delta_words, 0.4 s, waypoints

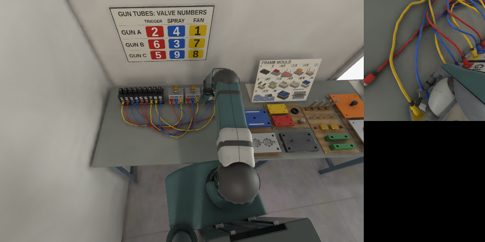R 204 908 707, 58 75 30, -77 63 -10, 0, tips 20 38 104, 19 54 107, 7 45 62. Base. Head -10 59. Camera 948, 0 86 52, 100 0 0

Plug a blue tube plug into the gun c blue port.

R left 2 up 1 near 4 tipaway 0 open 1t501522486i505480485m500500500 B500500500
